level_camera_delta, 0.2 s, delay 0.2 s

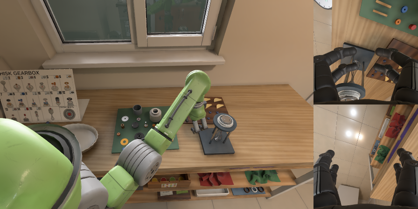R 582 523 108, 0 100 0, -38 0 93, 126, tips 18 -74 147, 18 74 147, -18 74 147, -18 -74 147. L 167 560 415, 13 99 4, -34 0 94, 34, tips 19 25 131, 18 -25 131, -18 -25 131, -18 24 131. Base. Head 28 46. Camera 708, 0 72 70, 100 0 0

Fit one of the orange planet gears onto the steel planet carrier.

R500500500500500500500 L448566549503496490500t500499500i500500500m500500500r500501500
